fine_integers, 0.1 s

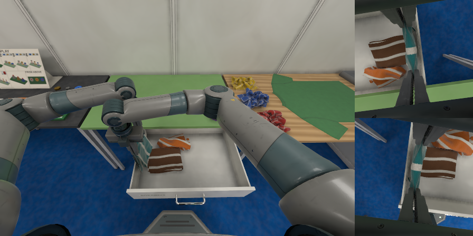R 421 197 913, 0 0 -100, 2 -100 0, 5. L 547 200 914, 0 1 -100, -2 100 1, 4. Base. Head 0 48. Camera 135 3 1469, 67 0 -75, 0 -100 0
42120,19748,91316,31373,316,-4,461,54660,20000,91380,-291,31371,100,445,0,0,0,12,8378

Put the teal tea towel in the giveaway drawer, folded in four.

42122,19840,88465,31386,307,3,0,54588,20074,88506,-289,31302,73,0,-7,-5,-3,14,8377
